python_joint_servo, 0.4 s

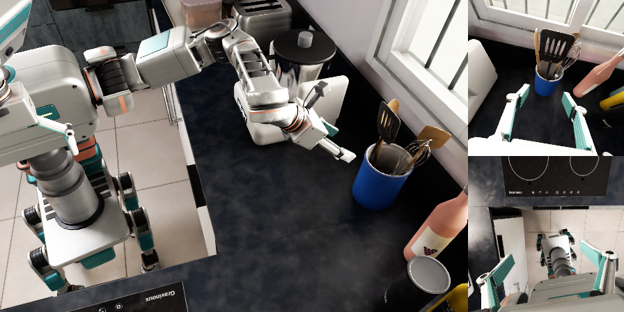R joints 143 1 -89 75 -91 127 -146, 415 54 349, 0 0 -100, 0 -100 0, 144. L joints 142 59 -127 81 -160 121 47, 607 715 272, 15 74 -65, 98 -20 0, 80. Torso joints 221. Camera 1029 211 910, -59 30 -75, 46 89 -1
right.servo_j([2.491, 0.009, -1.557, 1.310, -1.587, 2.213, -2.540])
right.gripper.move(0.144)
left.servo_j([2.476, 1.026, -2.215, 1.420, -2.797, 2.106, 0.828])
left.gripper.move(0.080)
torso.move(0.221)

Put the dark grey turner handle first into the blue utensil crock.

left.servo_j([2.482, 1.020, -2.214, 1.413, -2.788, 2.118, 0.816])
